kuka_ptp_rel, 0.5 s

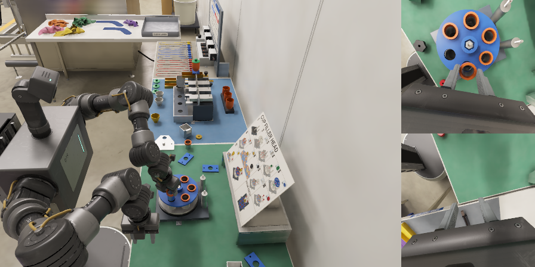R joints 134 44 -121 130 -72 25 -96, 411 -301 1017, 0 0 -100, 100 -5 0, 48. L joints 120 -20 -118 84 -69 26 62, 494 -51 954, 16 20 -97, 80 -61 0, 39. Torso joints 671. Base. Camera 538 -779 1869, 8 77 -64, 100 -8 3

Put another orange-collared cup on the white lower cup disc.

R: PTP_REL {A1 -0.03, A2 -0.02, A3 -0.02, A4 -0.06, A5 0.00, A6 0.00, A7 -0.05}
L: PTP_REL {A1 -0.46, A2 -0.01, A3 -0.17, A4 0.07, A5 0.12, A6 -0.44, A7 0.14}
L: GRIP(29.1)
